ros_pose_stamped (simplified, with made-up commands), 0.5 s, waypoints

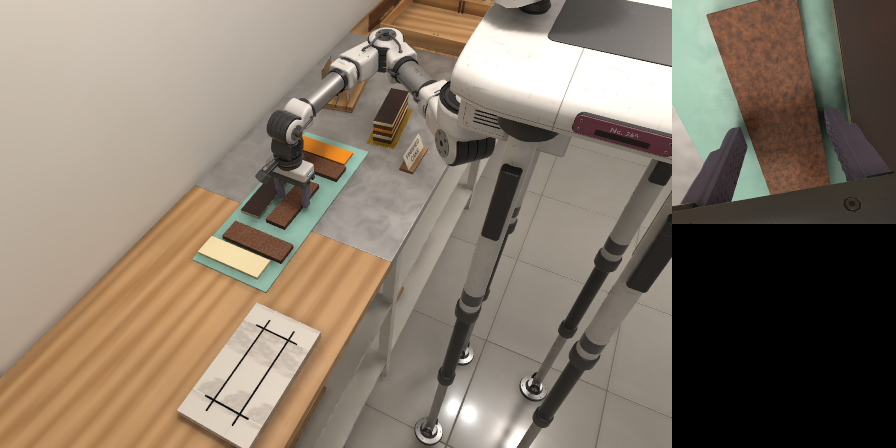R 612 130 29, -1 0 -100, 100 -2 -1, 64. Base. Camera 46 905 984, 33 -58 -74, -88 -47 -2
pose: {position: {x: 0.6123, y: 0.1297, z: 0.0289}, orientation: {x: -0.713, y: -0.701, z: 0.003, w: 0.001}}
gripper: {position: 0.0645}
base: {forward: 0.0000, left: 0.0000, turn_left: 0.000}

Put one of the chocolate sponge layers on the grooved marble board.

pose: {position: {x: 0.6125, y: 0.1334, z: 0.0192}, orientation: {x: -0.717, y: -0.697, z: -0.001, w: 0.002}}
gripper: {position: 0.0604}
base: {forward: 0.0001, left: 0.0000, turn_left: 0.000}
